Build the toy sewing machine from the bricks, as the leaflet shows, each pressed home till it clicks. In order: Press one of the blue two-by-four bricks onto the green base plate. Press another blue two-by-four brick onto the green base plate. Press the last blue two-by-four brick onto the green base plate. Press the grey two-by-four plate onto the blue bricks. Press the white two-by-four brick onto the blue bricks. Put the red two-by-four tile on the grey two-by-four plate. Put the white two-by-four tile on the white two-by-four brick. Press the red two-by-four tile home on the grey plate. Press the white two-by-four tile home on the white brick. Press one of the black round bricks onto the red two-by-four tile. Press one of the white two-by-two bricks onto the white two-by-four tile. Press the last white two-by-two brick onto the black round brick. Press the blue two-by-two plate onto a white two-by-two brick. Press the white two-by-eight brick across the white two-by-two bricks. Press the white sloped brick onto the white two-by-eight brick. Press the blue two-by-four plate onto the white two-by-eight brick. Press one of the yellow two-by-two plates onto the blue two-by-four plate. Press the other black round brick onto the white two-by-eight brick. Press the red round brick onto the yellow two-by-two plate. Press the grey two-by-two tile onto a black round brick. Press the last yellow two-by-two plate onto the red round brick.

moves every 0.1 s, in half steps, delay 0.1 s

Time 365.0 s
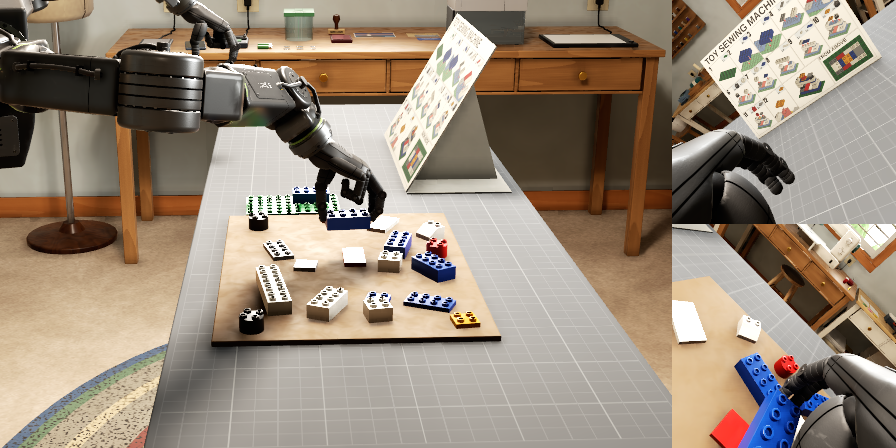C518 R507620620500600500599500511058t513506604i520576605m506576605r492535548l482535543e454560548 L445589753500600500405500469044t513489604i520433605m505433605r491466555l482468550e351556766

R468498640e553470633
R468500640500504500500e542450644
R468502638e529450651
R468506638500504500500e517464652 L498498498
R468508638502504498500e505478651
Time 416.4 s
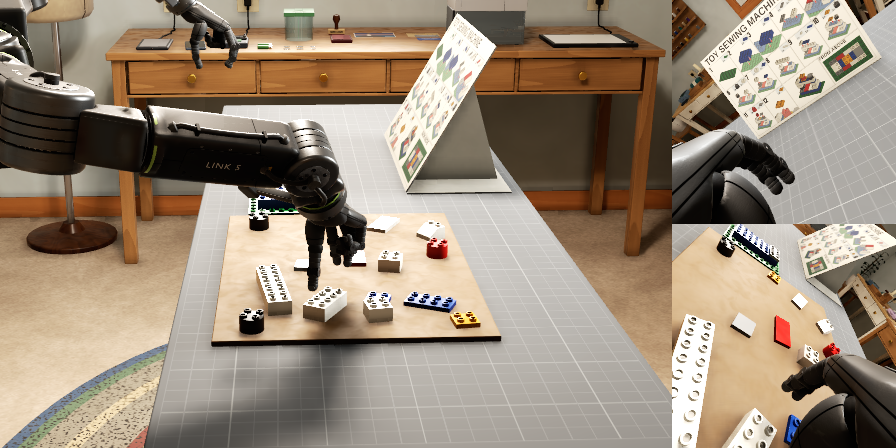C518 R501624569500600500539500592080t512491604i520588605m506589606r492533554l482533549e426565522 L445589752500600500405500469044t513489604i520433605m505433605r491466555l482468550e351556766

R498498500
R498500500t500503501i500496501m500498500
R496516498500508500500t500505501i500492501m500496500
R492536495500514500500t500507501
R492544495i500495500m500496500
R494540497500506500500t500504500i500496500m500496500
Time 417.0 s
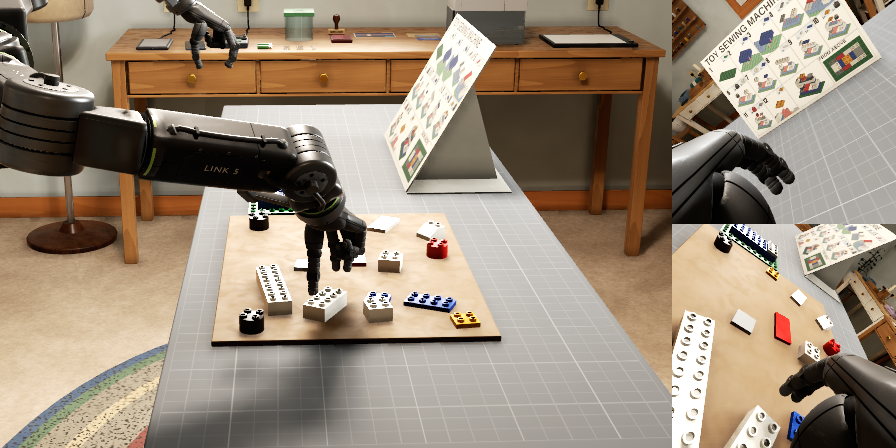C518 R501627569500600500542500591075t512496605i520581606m505586606r492534555l482533550e426565522 L445589752500600500405500469044t513489604i520433605m505433605r491466555l482468550e351556766

R496528500t500503500i500496500m500496500
R498518500t500503500i500496500m500496500
R498508500t500503500i500496500m500496500
Rt500503500i500496500m500496500
Rt500498500i500501500m500496500
